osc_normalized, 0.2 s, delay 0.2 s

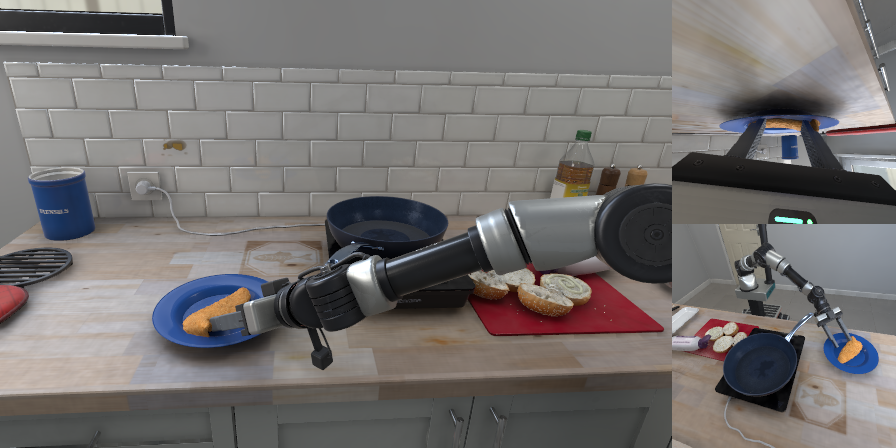R 487 732 28, 59 61 -53, -63 76 16, 64. Camera -166 616 487, 92 -8 -39, -8 -100 2

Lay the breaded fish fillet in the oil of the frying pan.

[0.001, 0.024, -0.028, -0.087, -0.045, -0.084, -0.07]
